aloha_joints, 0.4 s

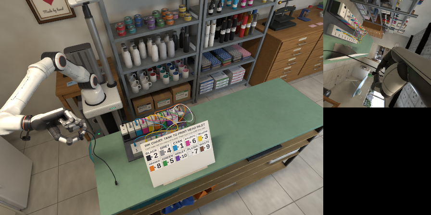R joints 26 28 69 23 127 137, 704 -21 1330, 71 58 -40, -64 77 -3, 0, tips 24 52 155, 26 79 157, 9 64 89, -14 61 79, -31 59 72. Torso joints 584. Base. Camera 1255 184 1960, -66 20 -73, 36 93 -7
[0.448, 0.487, 1.196, 0.406, 2.213, 2.394, 0.00, 0.024, 0.052, 0.155, 0.026, 0.079, 0.157, 0.009, 0.064, 0.089, -0.014, 0.061, 0.079, -0.031, 0.059, 0.072, 0.584, 0.000, 0.000, 0.000]

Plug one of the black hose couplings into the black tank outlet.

[0.391, 0.362, 1.488, 0.252, 2.248, 2.205, 0.00, 0.029, 0.075, 0.141, 0.031, 0.057, 0.143, 0.009, 0.064, 0.089, -0.014, 0.062, 0.079, -0.030, 0.059, 0.072, 0.584, 0.000, 0.000, 0.000]
